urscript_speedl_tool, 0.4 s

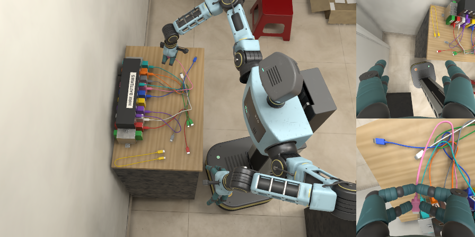R -56 1517 998, -3 100 1, -30 1 -95, 0, tips 19 -6 108, 19 7 108, -19 14 108, -19 -13 108. L 117 1281 283, -33 93 14, -1 -15 99, 112, tips 19 66 131, 19 -66 131, -19 -66 131, -19 66 131. Base. Camera 2435, -1 92 40, 100 1 0

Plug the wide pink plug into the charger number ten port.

speedl(in_tool([-0.150, 0.097, 0.048, -0.02, -0.03, -0.48]), a=5) # right
rq_move(254) # right
set_thumb([0.000, 0.000, 0.000]) # right
set_index([0.000, 0.000, 0.000]) # right
set_middle([0.000, 0.000, 0.000]) # right
set_ring([0.000, 0.000, 0.000]) # right
speedl(in_tool([0.000, 0.000, 0.000, 0.00, 0.00, 0.00]), a=5) # left
rq_move(0) # left
set_thumb([0.000, 0.000, 0.000]) # left
set_index([0.000, 0.000, 0.000]) # left
set_middle([0.000, 0.000, 0.000]) # left
set_ring([0.000, 0.000, 0.000]) # left
set_base([0.000, 0.000, 0.000])
